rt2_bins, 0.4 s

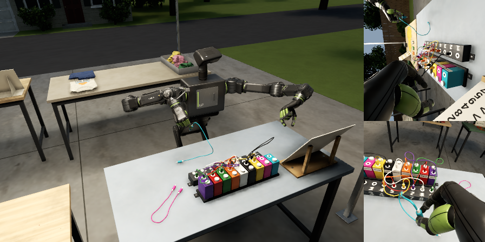R 395 -242 225, 8 44 -89, 98 -20 -1, 1, tips 16 35 124, 16 57 126, 7 45 63, -10 43 56, -22 42 51. L 608 258 241, 65 -29 -70, 41 91 0, 13, tips 15 -27 124, 16 -66 125, 7 -44 74, -10 -40 66, -21 -39 59. Base. Camera 1524 -659 935, -83 27 -49, 33 94 -4

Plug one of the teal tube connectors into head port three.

0 140 190 96 135 126 102 254 128 128 128 128 128 128 128 128 128 128 128 129 128 128 128 128 128 128 128 128 128 220 128 128 128 128 128 128 128 128 128 128 128 128 128 128 128 128 128 128
